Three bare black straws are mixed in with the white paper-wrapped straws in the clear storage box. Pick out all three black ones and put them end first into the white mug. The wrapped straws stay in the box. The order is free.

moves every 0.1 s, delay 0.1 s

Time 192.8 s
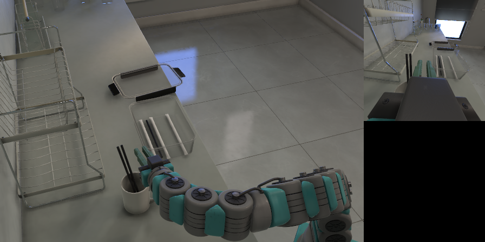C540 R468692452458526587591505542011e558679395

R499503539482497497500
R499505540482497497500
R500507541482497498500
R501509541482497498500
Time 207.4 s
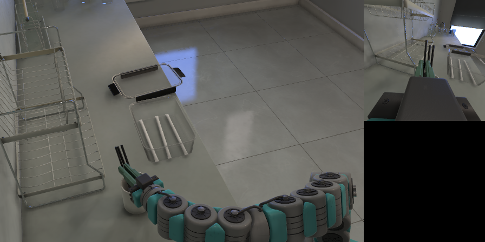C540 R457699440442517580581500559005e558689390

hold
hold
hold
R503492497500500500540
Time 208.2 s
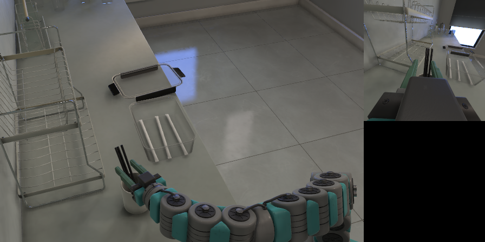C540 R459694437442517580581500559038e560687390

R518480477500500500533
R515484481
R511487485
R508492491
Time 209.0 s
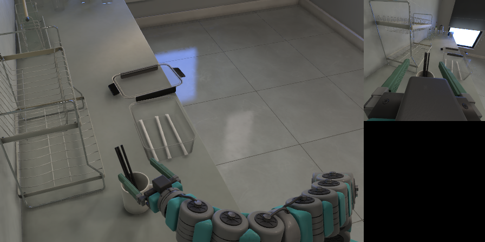C540 R469683424442517580581500559080e566683385

hold
hold
hold
hold
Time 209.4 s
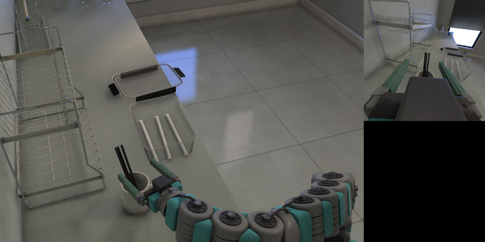C540 R468683424442517580581500559080e566683385

hold
hold
hold
hold
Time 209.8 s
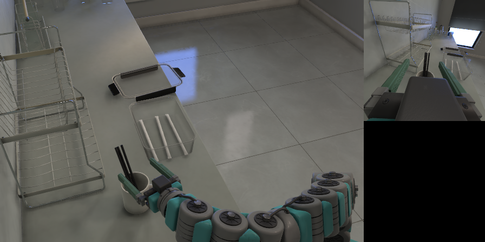C540 R468683424442517580581500559080e566683385

done
